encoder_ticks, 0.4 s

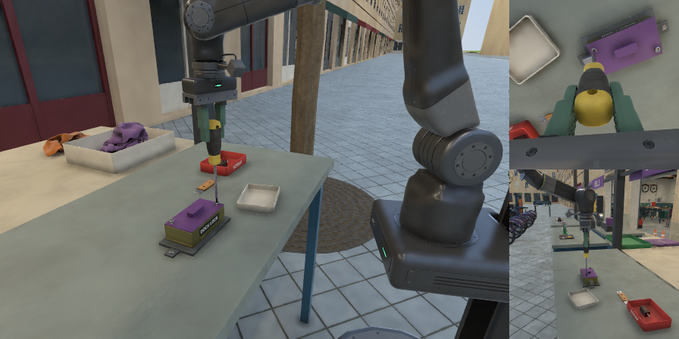R joints -11 30 78 -1 72 45, 565 31 227, 1 -1 -100, 54 84 -1, 31. Torso joints 478. Base. Camera 364 643 404, 16 -91 -38, -99 -17 0
1919,2387,2934,2038,2866,2555,31,478,0,0,2048

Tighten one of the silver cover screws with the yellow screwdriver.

1919,2387,2937,2036,2867,3152,0,478,0,0,2048
